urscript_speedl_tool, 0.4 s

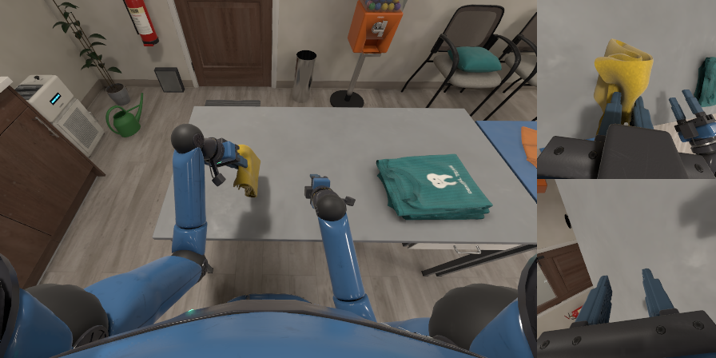R 164 658 424, 1 65 76, -1 76 -65, 44. L -91 566 441, 46 83 32, 88 -46 -8, 17. Base. Head 0 56. Camera 1565, 0 83 56, 100 0 0

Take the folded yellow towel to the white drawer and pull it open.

speedl(in_tool([0.000, 0.000, 0.000, 0.00, 0.00, 0.00]), a=5) # right
rq_move(136) # right
speedl(in_tool([0.000, 0.000, 0.000, 0.00, 0.00, 0.00]), a=5) # left
rq_move(228) # left
set_base([-0.065, -0.126, -0.004])
set_head([0.00, 0.00])
